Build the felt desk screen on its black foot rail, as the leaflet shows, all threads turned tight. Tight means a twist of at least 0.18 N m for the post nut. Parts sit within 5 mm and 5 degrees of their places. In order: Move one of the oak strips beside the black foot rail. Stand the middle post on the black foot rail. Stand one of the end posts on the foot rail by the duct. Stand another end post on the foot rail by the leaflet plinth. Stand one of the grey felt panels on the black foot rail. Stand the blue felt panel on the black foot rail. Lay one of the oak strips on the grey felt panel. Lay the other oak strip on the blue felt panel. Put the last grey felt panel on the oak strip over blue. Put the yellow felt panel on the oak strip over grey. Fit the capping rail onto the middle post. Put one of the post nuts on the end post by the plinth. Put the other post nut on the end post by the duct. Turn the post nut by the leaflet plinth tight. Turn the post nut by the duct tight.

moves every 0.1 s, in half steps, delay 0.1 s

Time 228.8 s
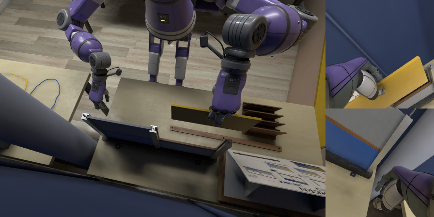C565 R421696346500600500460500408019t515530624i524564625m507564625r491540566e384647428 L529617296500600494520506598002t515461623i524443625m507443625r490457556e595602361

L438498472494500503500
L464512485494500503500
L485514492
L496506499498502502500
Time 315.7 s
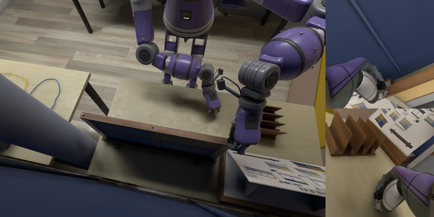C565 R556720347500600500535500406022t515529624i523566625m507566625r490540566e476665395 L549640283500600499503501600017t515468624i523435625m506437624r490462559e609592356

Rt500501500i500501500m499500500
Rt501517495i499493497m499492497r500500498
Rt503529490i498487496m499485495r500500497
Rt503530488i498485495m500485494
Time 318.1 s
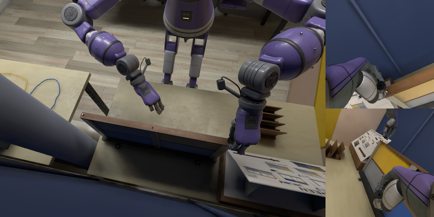C565 R485677329519596480554472421018t515531624i524564625m506564625r490543556e408625407 L549640283500600499503501600017t515468624i523435625m506437624r490462559e609592356

R417428481507500505500t501514495i499494498m499492497e474426523
R417426481507500505500t501514496
R417424481507502505500t501513496i499494498
R417428481507504507500
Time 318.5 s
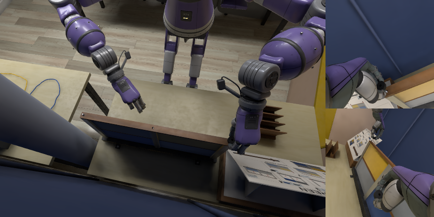C565 R466661325516597483555477420017t515531624i524564625m505563625r490543556e402609411 L549640283500600499503501600017t515468624i523435625m506437624r490462559e609592356

R419430481509504507500t501514496i499493498
R415432477509504507500
R412436472509504507500
R412446466507506509500
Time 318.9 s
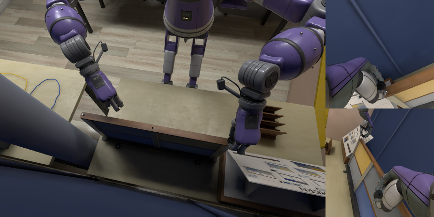C565 R448647321510599488553484417017t515531624i524564625m505563625r490543556e401603414 L549640283500600499503501600017t515468624i523435625m506437624r490462559e609592356

R407452462509506509500e511476473
R409466460509506509500e514478468
R415478459509506509500
R438500469511506509500
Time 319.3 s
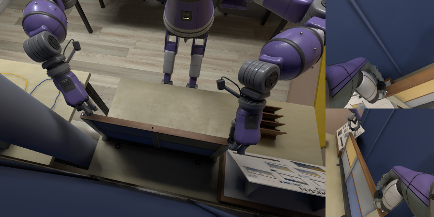C565 R429638314504600494551493414017t515531624i524564625m505563625r490543556e403599410 L549640283500600499503501600017t515468624i523435625m506437624r490462559e609592356

R461514478511506507500
R483514490
hold
hold
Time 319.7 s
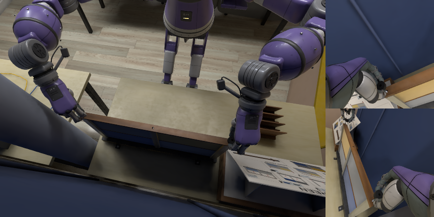C565 R422640310501600500548500412017t515531624i524564625m505563625r490543556e406598403 L549640283500600499503501600017t515468624i523435625m506437624r490462559e609592356

R500502500500500502500
hold
Rt500514496r500497502
hold
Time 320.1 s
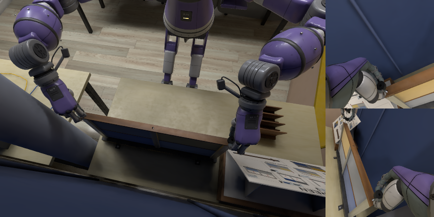C565 R422640310500600500548500412017t515531624i524564625m505563625r490543556e406598403 L549640283500600499503501600017t515468624i523435625m506437624r490462559e609592356

Rr500497502
Rr500497501
Rr500498501
Rm501492497
hold
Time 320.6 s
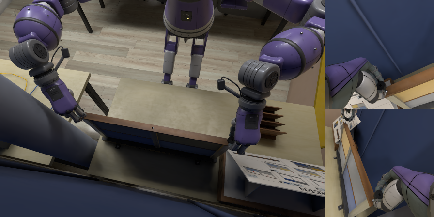C565 R422640310500600500548500412017t515531624i524564625m505563625r490538558e406598403 L549640283500600499503501600017t515468624i523435625m506437624r490462559e609592356

hold
hold
hold
R498506502 L502506504
R496514502 L503512506
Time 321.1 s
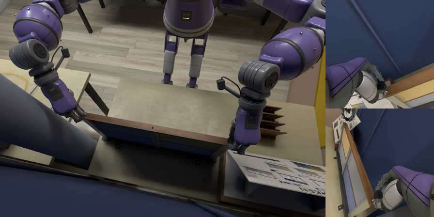C565 R422640310500600500548500412017t515531624i524563625m506563625r490538559e406598403 L549640283500600499503501600017t515468624i523435625m506437624r490462559e609592356

R498516502 L503516506
R500514500 L500516502
R500514500 L500516500
R500514500 L500514500
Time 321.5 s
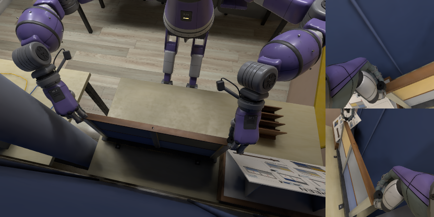C565 R421643310500600500548500412017t515531624i524563625m506563625r490538559e406599403 L550643284500600499503501600017t515468624i523435625m506437624r490462559e610593357

R500510500 L500508500
hold
hold
hold
R500502500500516500500 L500502500502516500500
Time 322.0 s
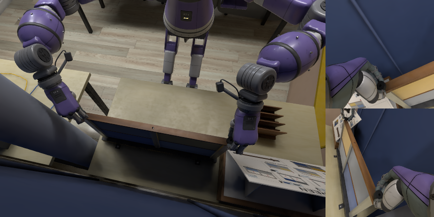C565 R421644310500600500548500412017t514531624i524563625m506563625r490538559e406600403 L550644284500600499503501600016t515468624i523435625m506437624r490462559e610594357

R500502500500534500500 L500502500502532500500
R500502502500556500500 L502502498500542500500e517500512
R500502502500570500500 L502502498500546500500
R500502502500582500500 L502502498500548500500
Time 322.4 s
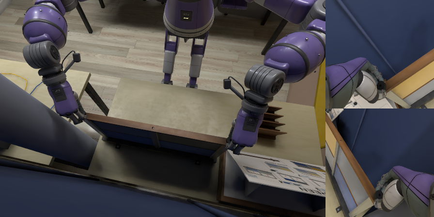C565 R421644310500600500521500402017t514531624i524563624m507563625r490538559e404599406 L550644284500600500526500597016t516468624i523435625m506437624r490462559e612595358

R502502500500588500500e505476493 L502502498500548500500
R502504500500594500500 L502502498500546500500
R502504498500596500500 L502502498500546500500
R502502498502598500500 L500502498500544498500
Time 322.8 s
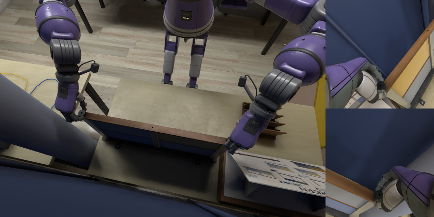C565 R422644311500600499459500409017t513531624i524563624m507563625r490538559e405594405 L550644284500600500557500582016t516468624i523435625m506437624r490462559e614596359

R502502500502600500500e545484435 L500502498500542498500
R502502500500600500500 L500502498500540500500
R502502500500600502500 L502502500500538500500
R502502498502598500500 L500502500500534500500
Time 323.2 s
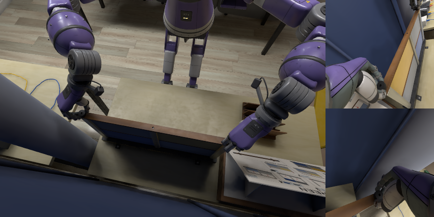C565 R422644310500600499409500458017t513531624i524563624m507563625r490538559e413592393 L550644284500600500579500562016t516468624i523435625m506438624r490462559e613599358

R502502498502598500500 L500502500500532498500
R502502500502590500500e575508437 L500502498500528498500
R504504502502576500500 L500502498500522500500
R502502502502546500500 L500502500500514500500
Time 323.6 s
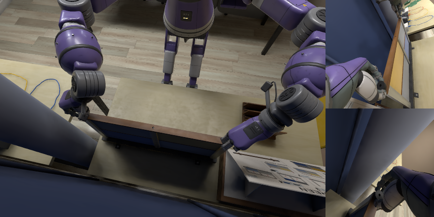C565 R422644310500600500403500525017t513531624i524563624m507563625r490538559e428594379 L550644284500600499590500543016t516468624i523435625m506438624r490462559e610601356

R502502500500516500500
R500502500500502500500
hold
hold
Rt501511497i499495499m500494498 L498500498502494500500t501489497i499508498m500504499
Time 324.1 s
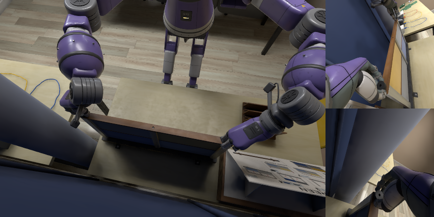C565 R422644310500600500407500538017t513531624i524563624m507563625r490538559e434595375 L550644284500600499592500539016t516468624i523435625m506438624r490462559e609601355

Rt500504499i500498499m500498499 L496498498502486500500t500496499i500503500m500501500
Rt500499500i500501500m500501500 L496498500500472498500t500501500i500499500m500499500e515484508
R500502498t500499500m500501500 L500498500500456498500t500501500i500498500m500499500
R500498498500494500500t500498500i500502500m500502500 L500498500500440500500t501501500i500497500m500498500
